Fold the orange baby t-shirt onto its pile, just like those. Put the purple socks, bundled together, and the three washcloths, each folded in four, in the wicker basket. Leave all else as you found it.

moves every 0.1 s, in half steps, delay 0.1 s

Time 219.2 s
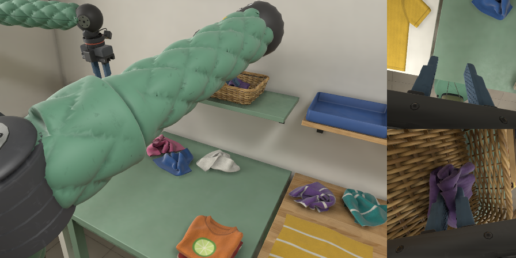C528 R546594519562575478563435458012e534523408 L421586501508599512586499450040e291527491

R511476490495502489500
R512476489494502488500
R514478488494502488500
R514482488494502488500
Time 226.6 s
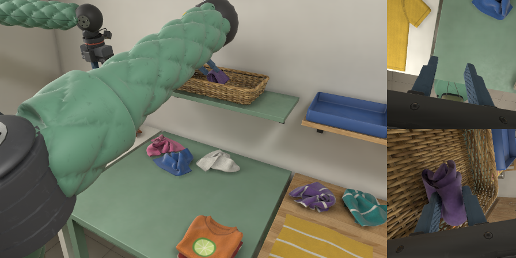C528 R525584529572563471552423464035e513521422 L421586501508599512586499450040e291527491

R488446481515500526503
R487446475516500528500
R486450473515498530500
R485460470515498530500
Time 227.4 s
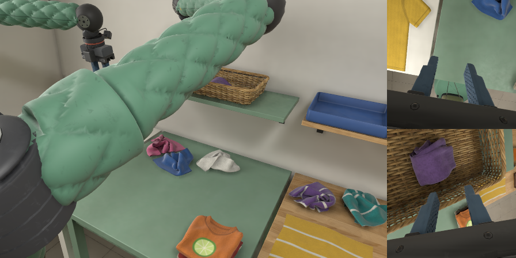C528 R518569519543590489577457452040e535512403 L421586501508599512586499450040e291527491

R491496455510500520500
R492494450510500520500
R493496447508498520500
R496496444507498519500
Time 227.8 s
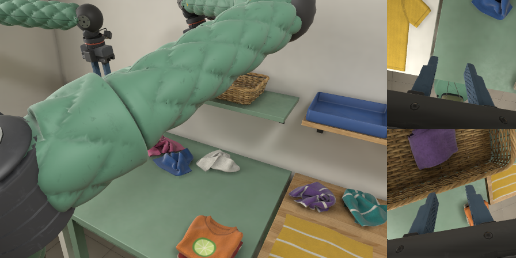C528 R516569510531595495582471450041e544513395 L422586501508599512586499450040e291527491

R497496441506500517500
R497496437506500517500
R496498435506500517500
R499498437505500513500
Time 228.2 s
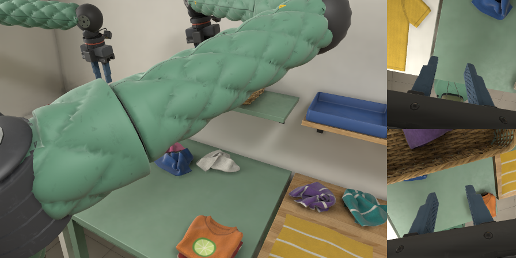C528 R515568496518598502585485450041e557516379 L421586501508599512586499450040e291527491

R500498444503500510500
R498496456502500508500e517508476
R498496470501500506500
R500496482
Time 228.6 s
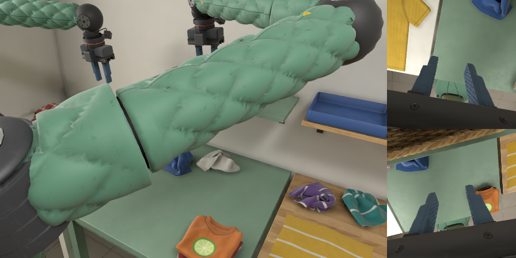C528 R515568487512599504586491449041e562517370 L421586501508599512586499450040e291527491

hold
hold
R503498496
hold
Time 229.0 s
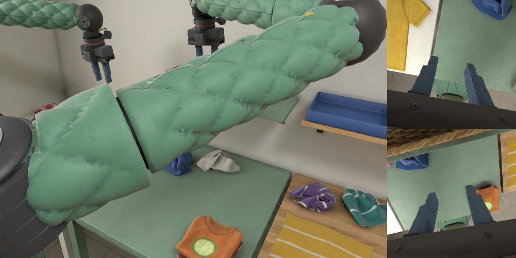C528 R515568487512599503586492449041e563517370 L421586501508599512586499450040e291527491

hold
R494500483501500502500 L500500496
R488506468 L499506498
R482514451504500503500 L500514500501500502500
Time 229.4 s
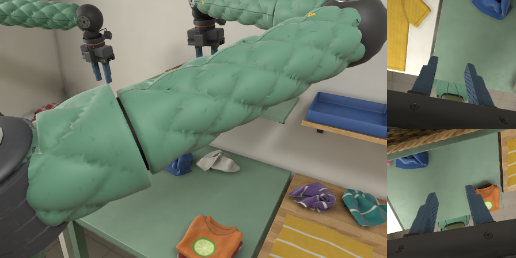C528 R514569484511599504586492449041e564518367 L421587501508599512586499450040e291528491

R476522440505498504500 L502522499
R475532434505498504500 L502530499
R479542437505500504500 L502536504
R485552449504500503500 L501544506
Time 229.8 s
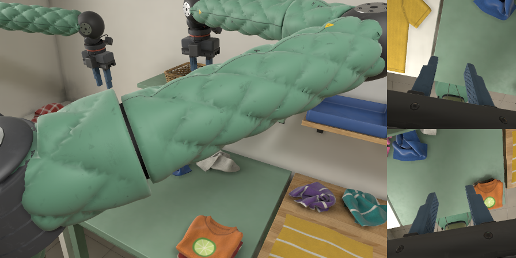C528 R509575473509599507586496450041e568521361 L421593502507599512586500450040e291529492

R493560461504500503500e514532484 L501550506e514520511
R501570470504500503500 L499554507
R503578471504500503500 L501558506
R504588473 L501564506
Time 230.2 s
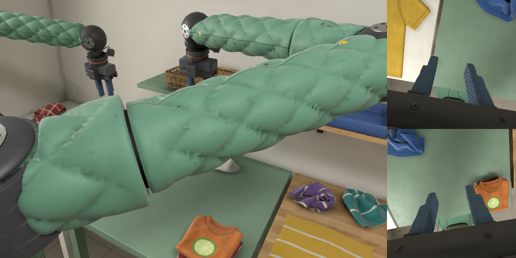C528 R508592465507599510586499450041e573529353 L421606504507599512586500450040e292535493

R507588478503500501500e511550495 L502566508
R503588485504500500500e506544499 L503566510e522528513
R502586490504500500500e504544507 L505566509e524526512
R500582496504500498500e501544515 L509562509502500499500e531526513
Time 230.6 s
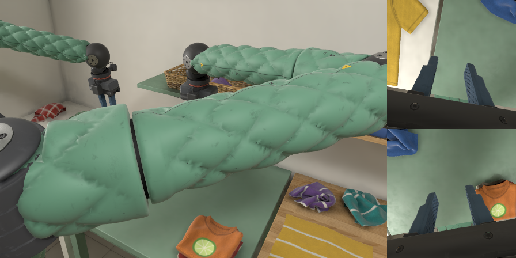C528 R509611462507599512586500450041e575538351 L422621506507599512586500450040e294541495

R501582502504500498500e498544519 L514562511
R500580509505500497500e495544525 L520560512502500499500
R500582513505500497500e494546528 L522564513504500498500
R497582517505500497500e490546534 L528564515
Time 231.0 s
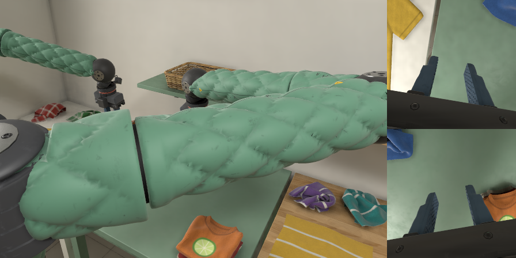C528 R509629464509598515586500450041e575546354 L426635509507599513587500450040e300546497

R499580521505500497500e489546535 L530564514504500498500
R500580527507500496500e488548538 L535562516505500497500
R498578530507500496500 L538560517505500497500
R499570534507500496500 L537554515505500497500
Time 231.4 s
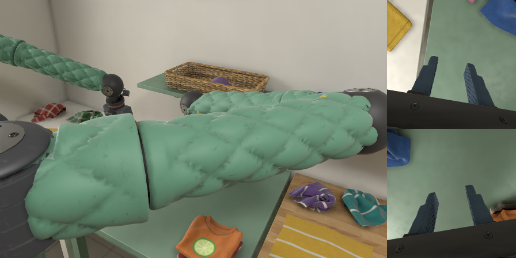C528 R509647470511598519586500450041e573555360 L434649513509598516587500450040e309553500

R498562530507500496500 L531548513
R498546523 L525534510504500498500
R499530516504500498500e484520531 L517522507
R497512508 L507510501
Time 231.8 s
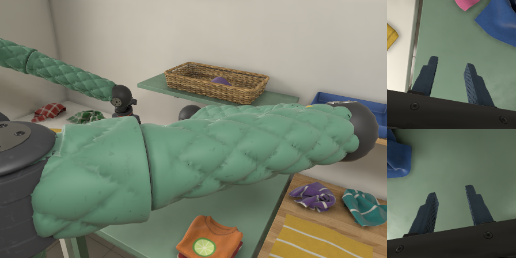C528 R509658476513597522586500450041e570561366 L439658516509598518587501450040e315558501

R498500501 L504500498502500499500
L501496497
hold
hold
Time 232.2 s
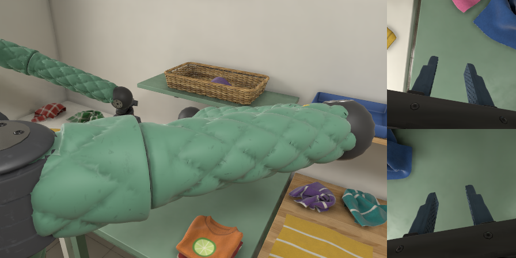C528 R509658476513597523586500450041e570561366 L439658516510598518587501450040e316558502

hold
R500498500
hold
hold
R499496498
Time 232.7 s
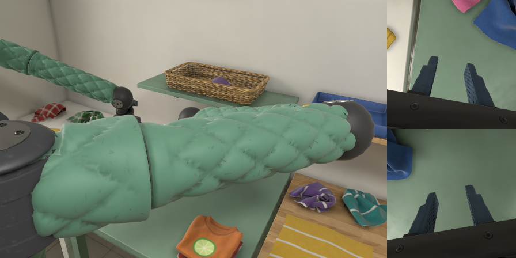C528 R509659476513597522586500450041e570561366 L440658516510598518587501450040e316558502

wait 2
R500498500500494500497 L501496497501502497500
R500498504501486502500 L504498498501504497500
R500498509499478503500 L508498498501508497500
R499498512499474503500 L511498499502510499497
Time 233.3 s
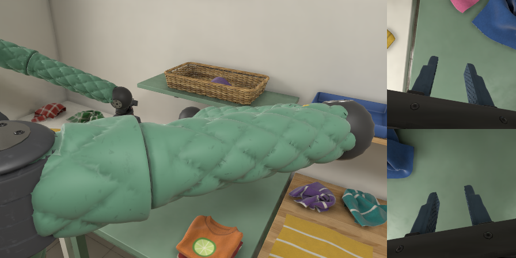C528 R509659478511597523590501456038e570561366 L440658516511598518586500448040e316558502

R499498516501468502500 L513498500504512498500
R498500519502464504496 L515500499503512496500
R498500519502462504500 L515500499502512495500e520504503
R497502517502464504500 L513500500504512495496
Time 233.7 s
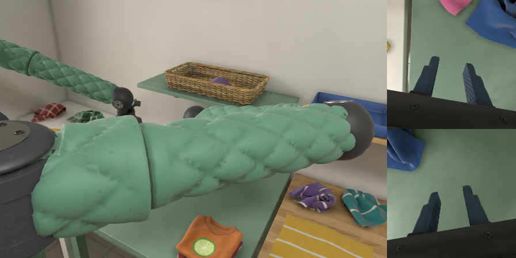C528 R509659482503597525598503478034e570562366 L443659517515597519581499441037e317558502

R497502517504464503500e492508515 L513500500504512495500
R497504517504466503497e492510515 L513504498503512496500
R496502518505468502500e493514513 L513504500503512496500
R496504518505470502500e490520516 L514506502503510496500
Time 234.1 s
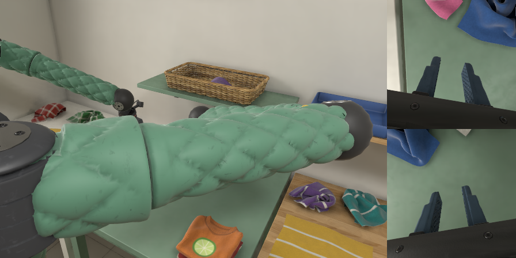C528 R508660486494596527600505505031e569562367 L446660517520596519575498434033e318559502

R497506515505470502500e490520516 L513506503504510498500
R497508515505472502500e490520516 L514506502504510498496
R496508513505472502500e490520516 L513508500503510496500
R494508514505474502497 L513508500503508496500
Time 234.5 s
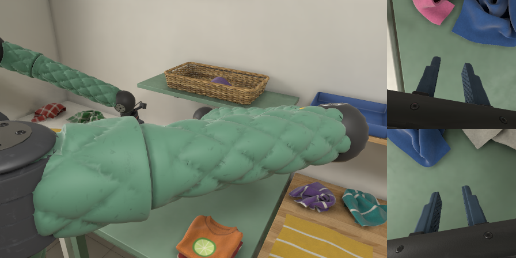C528 R508662490487595528596505527031e569565369 L449662518523595520570498428029e320560502

R495508516507476501500 L512508501504508498500
R495508516507476501500 L513508503504508498500
R496510513505478502500 L513510503503508496500
R494510514505480502500 L513510503503508496497
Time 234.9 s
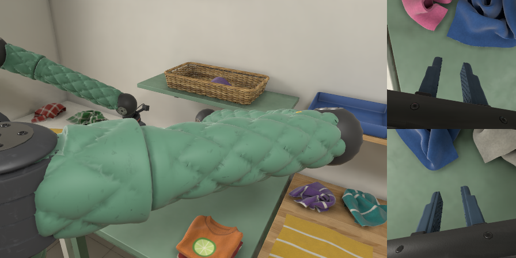C528 R507664494481594529590505544028e568568370 L452664519526594520565498424029e321562502

R491512513507482501500 L513510503504506498500
R494510514507482501497 L513510503504506498500
R493512513504484500500 L513512503504506498500
R493512513504486500500 L513514503502506499500
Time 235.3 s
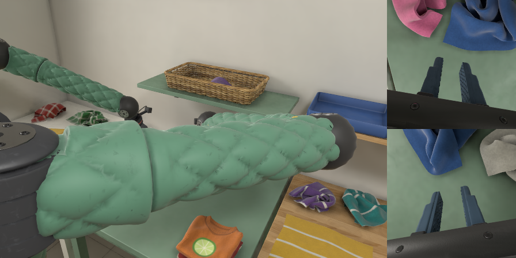C528 R505668497476592530583503556025e566571372 L455667520528594521561499421026e323564503

R491514513506488499500 L513514503502504499500
R493514513505488502500 L513512503502504499500
R492512511504490500500 L513512503
R492514511504492500500 L511514503501502497500e530512502
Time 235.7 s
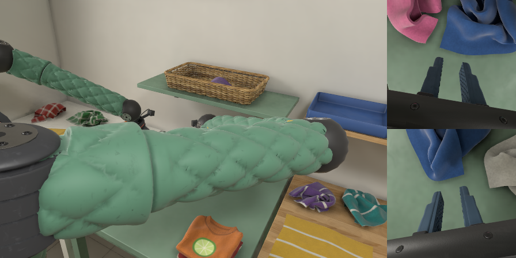C528 R504671501473591531577501564025e565575374 L458671521530593521559499419026e326566503

R490514512503494501500 L511514503501502497500e528514502
R492514511503494501500 L511514503502502499500
R492514511 L513516503502502499500
R491516509502498499500 L511516503
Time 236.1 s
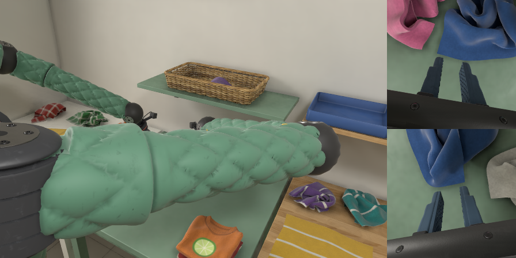C528 R502675503471590531574500568025e562578377 L460675522531593521557499418026e329568503

R489518510 L511516503
R488520508 L511518503
R488524508 L512524505
R491528509500500500500e474528529 L512530505
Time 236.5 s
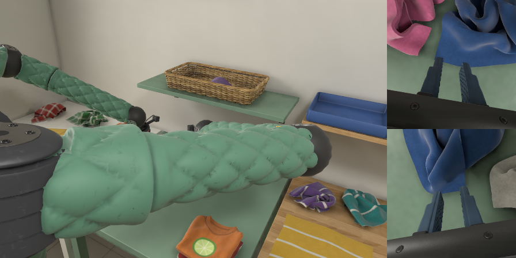C528 R500680506471590531573500568025e560581380 L463679524531593521557499418026e333571503

R491530509e474526529 L511532503
R490526507 L507526505
R493518504 L505518502
R494510501 L503512501e524512499
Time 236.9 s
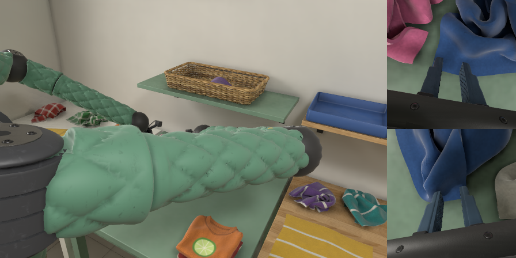C528 R498686508471590531573500568025e557584382 L465686525531593521557499418026e335575503

hold
R499498498 L501498497
hold
hold
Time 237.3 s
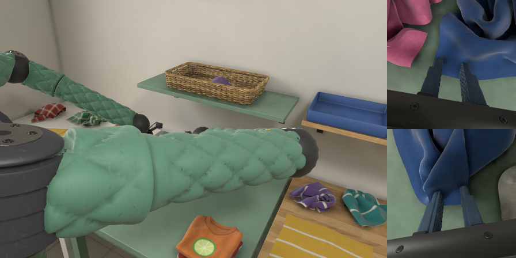C528 R498687508471590531573500568025e557585383 L465687526531593521557499418026e337575503

R499498498
R499500498 L501500497
R497500499
R497500499 L501502497
R497502499500500500497 L500502500
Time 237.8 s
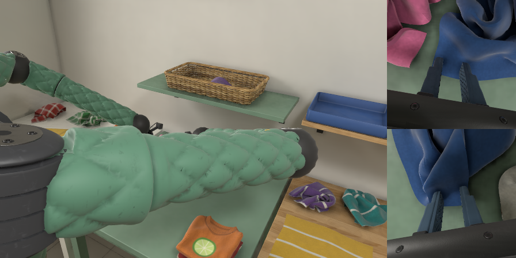C528 R498688509471590531573500568025e556585383 L466688526531593521557499418026e337576503

R499502498 L500502500
R497502499 L502500499500500500497
L502502499
R499500498
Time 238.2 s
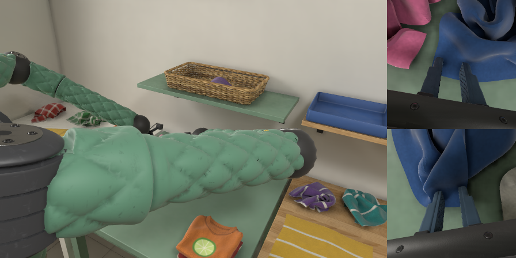C528 R497689509471590531573500568022e556586384 L466689526531593521557499418026e337576502

R499502498
hold
R499502498500500500503 L499502498
hold
hold
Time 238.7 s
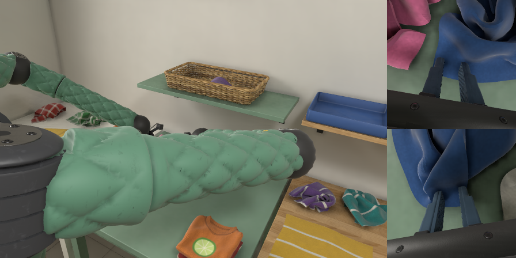C528 R497689509471590531573500568022e556586384 L466689526531593521557499418023e338576502

R499502498500500500497
hold
hold
hold
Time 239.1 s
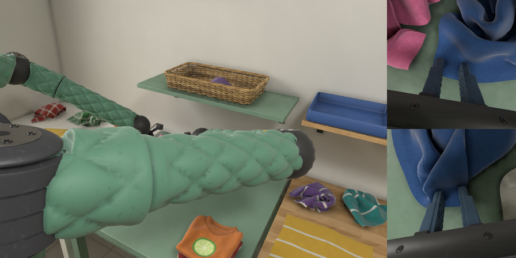C528 R497689509471590531573500568022e555586384 L466689526531593521557499418023e338577502

hold
R498502496500500500496 L502502499501500502496
hold
hold
L498502496500500500497
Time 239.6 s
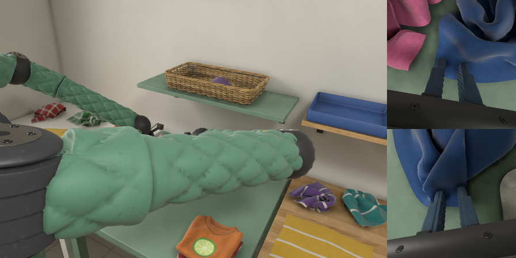C528 R497689509471590531573500568019e555586384 L466689526531593521557500418019e338576502

R499502498500500500494 L498502496500500500494
hold
L499502498500500500497
R498502496
